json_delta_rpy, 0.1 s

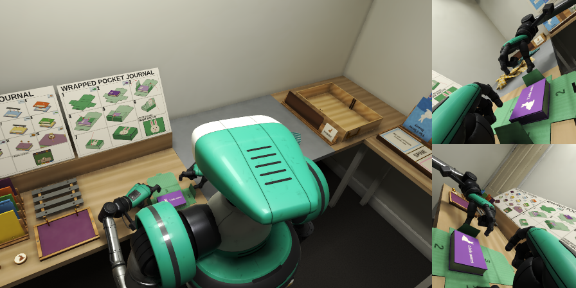R 440 -63 59, 26 53 -81, 38 72 59, 40, tips 16 10 117, 15 86 118, 6 44 74, -10 41 66, -21 39 60. L 447 88 29, 23 -53 -82, -31 76 -58, 41, tips 14 -9 117, 15 -85 118, 6 -44 74, -10 -40 66, -22 -39 60. Base. Camera -315 336 1066, 61 -42 -67, -49 -87 10

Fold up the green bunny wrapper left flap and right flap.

{"right": {"position": {"x": 0.5, "y": 5.0, "z": -1.1}}, "left": {"grip": 0.44}}
